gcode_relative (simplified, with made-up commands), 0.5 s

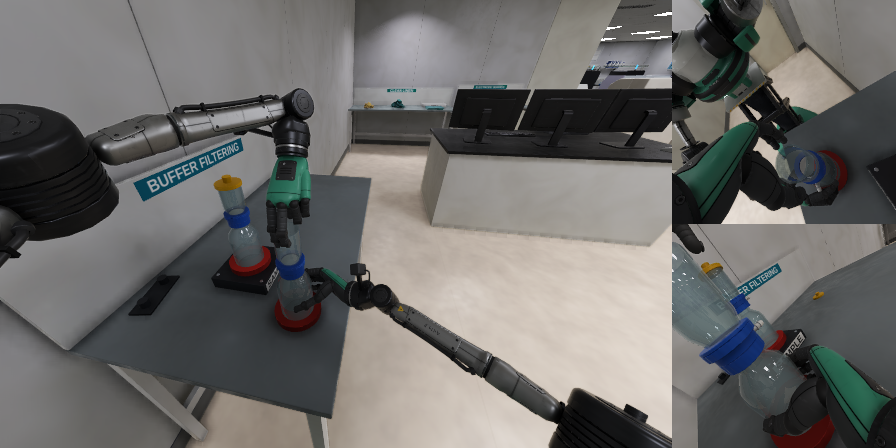R 519 150 73, -28 90 -34, 96 29 -1, 78, tips 15 1 125, 21 93 125, 5 94 125, -12 94 122, -27 89 109. L 519 150 278, 13 1 -99, 99 2 14, 70, tips 20 -6 124, 24 -92 125, 5 -90 125, -10 -42 58, -23 -41 52. Base. Camera 149 10 534, 83 9 -55, 10 -99 -1

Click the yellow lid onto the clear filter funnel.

T1 G91 G1 X0.0 Y0.6 Z0.5 A-0.2 B-0.2 C5.3 S62.7
T2 G91 G1 X0.2 Y0.3 Z53.2 A-0.1 B-0.1 C-0.3 S70.8
T2 M100 (thumb) -1.0 -2.6 0.2
T2 M100 (index) 0.3 3.5 0.1
T2 M100 (middle) 0.6 2.5 0.1
T2 M100 (ring) 0.1 2.0 5.9
T2 M100 (little) 1.4 0.9 6.1
